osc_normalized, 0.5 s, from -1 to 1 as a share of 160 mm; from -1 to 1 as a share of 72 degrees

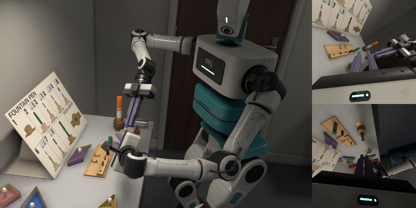R 467 -3 182, 45 57 -69, -60 76 24, 6. L 535 67 164, -6 -95 -29, -44 -23 87, 22. Camera 779 943 782, -36 -82 -45, -93 37 7

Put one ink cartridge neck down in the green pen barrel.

[-0.001, -0.002, -0.051, 0.123, 0.334, -0.337, 0.91, 0.117, -0.046, -0.148, 0.260, -0.389, -0.161, 0.66]
